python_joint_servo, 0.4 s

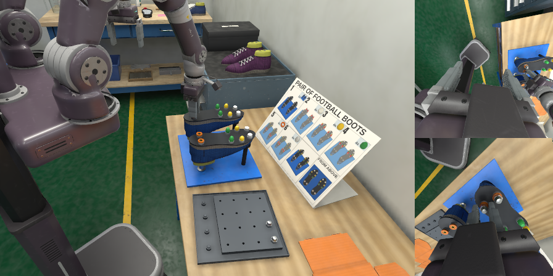R joints -7 24 56 72 0 28 -111, 444 -141 185, 0 0 -100, 88 47 0, 24. L joints -9 16 -5 128 0 41 44, 371 138 391, 0 0 -100, 57 -82 0, 94. Torso joints 890. Base. Camera -140 -749 724, 58 53 -62, 69 -72 3
right.servo_j([-0.124, 0.420, 0.972, 1.264, 0.006, 0.481, -1.945])
right.gripper.move(0.024)
left.servo_j([-0.162, 0.277, -0.084, 2.228, 0.001, 0.719, 0.770])
left.gripper.move(0.094)
torso.move(0.890)
base.move(0.000, 0.000, 0.000)

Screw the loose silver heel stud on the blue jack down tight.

right.servo_j([-0.125, 0.409, 1.003, 1.232, 0.009, 0.497, -2.327])
left.servo_j([-0.161, 0.279, -0.087, 2.230, 0.001, 0.719, 0.769])
